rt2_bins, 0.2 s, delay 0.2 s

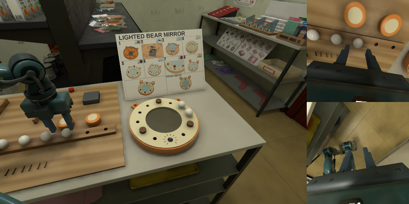R 316 -316 157, 0 0 -100, -6 -100 0, 30. L 334 406 78, 0 -1 -100, 48 -88 1, 44. Base. Head 17 39. Camera 111 25 448, 74 23 -63, 30 -96 0

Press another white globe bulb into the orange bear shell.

0 128 128 128 128 128 128 185 129 128 117 128 128 128 152 128 128 128 128 128
